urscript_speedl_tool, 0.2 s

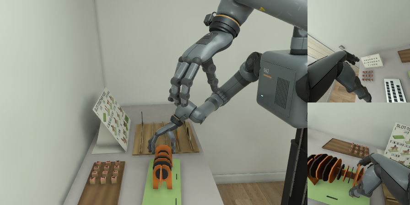R 20 584 960, -2 94 -34, -98 5 20, 83, tips 17 4 124, 28 92 125, 6 114 123, -18 108 119. L 89 168 524, 0 100 0, 86 0 52, 96, tips 17 13 122, 29 -106 123, 6 -107 125, -18 -107 121. Base. Camera 701, -2 34 94, 100 4 0

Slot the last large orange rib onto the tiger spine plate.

speedl(in_tool([-0.001, 0.001, 0.010, 0.00, 0.00, 0.00]), a=5) # right
rq_move(44) # right
set_thumb([0.000, 0.000, 0.000]) # right
set_index([0.000, 0.000, 0.000]) # right
set_middle([0.000, 0.000, 0.000]) # right
set_ring([0.000, 0.000, 0.000]) # right
speedl(in_tool([0.000, 0.000, 0.000, 0.00, 0.00, 0.00]), a=5) # left
rq_move(0) # left
set_thumb([0.000, 0.000, 0.000]) # left
set_index([0.000, 0.000, 0.000]) # left
set_middle([0.000, 0.000, 0.000]) # left
set_ring([0.000, 0.000, 0.000]) # left
set_base([0.000, 0.000, 0.00])
